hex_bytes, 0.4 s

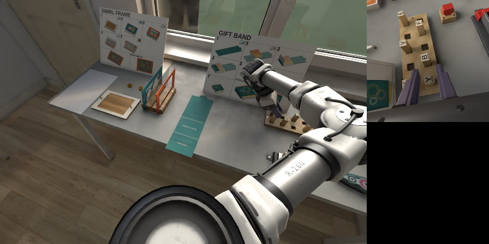R 396 529 460, 63 73 -25, -36 -1 -93, 28. Base. Camera 616, 0 79 61, 100 0 0

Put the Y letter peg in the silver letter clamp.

7737DD916800800800BF6800800800
